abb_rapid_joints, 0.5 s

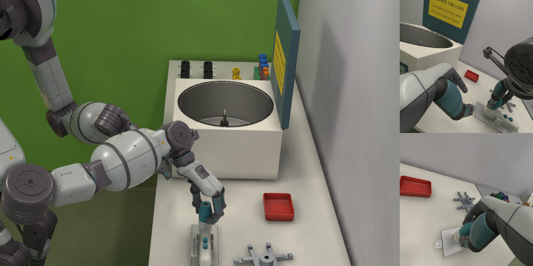R joints 77 32 -75 97 27 -88 85, 763 -87 94, 0 -1 -100, 92 -39 0, 29, tips 22 32 153, 30 81 154, 5 82 154. L joints 22 13 -33 125 -25 -73 105, 633 12 147, 61 -51 -61, -63 -77 0, 21, tips 22 -29 153, 23 -87 155, 9 -54 93. Torso joints 512. Base. Camera 1110 -1410 1215, -23 82 -53, 96 29 3
T_ROB_R: MoveAbsJ [77.2,31.7,-75.3,97.2,26.7,-87.7,85.0], vmax, fine, tool0;
T_ROB_R: g_MoveTo 28.9;
T_ROB_R: Set_thumb [22.5,32.3,153.0];
T_ROB_R: Set_index [30.5,81.4,154.3];
T_ROB_R: Set_middle [5.1,81.8,153.8];
T_ROB_L: MoveAbsJ [22.3,12.8,-33.4,124.9,-25.4,-73.1,105.2], vmax, fine, tool0;
T_ROB_L: g_MoveTo 21.2;
T_ROB_L: Set_thumb [21.6,-29.0,153.1];
T_ROB_L: Set_index [22.8,-86.7,154.6];
T_ROB_L: Set_middle [8.7,-54.5,92.8];
Set_torso [511.7];
Set_base [0.0,0.0,0.0];

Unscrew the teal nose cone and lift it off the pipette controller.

T_ROB_R: MoveAbsJ [85.3,41.4,-84.6,95.5,55.3,-48.1,27.9], vmax, fine, tool0;
T_ROB_R: g_MoveTo 13.8;
T_ROB_R: Set_thumb [24.4,65.3,142.0];
T_ROB_R: Set_index [29.5,60.8,147.2];
T_ROB_R: Set_middle [5.9,72.4,150.3];
T_ROB_L: MoveAbsJ [22.4,12.8,-33.4,124.9,-25.4,-73.2,105.2], vmax, fine, tool0;
T_ROB_L: g_MoveTo 21.7;
T_ROB_L: Set_thumb [21.6,-28.7,153.2];
T_ROB_L: Set_index [22.5,-87.4,154.5];
T_ROB_L: Set_middle [8.0,-54.6,92.6];
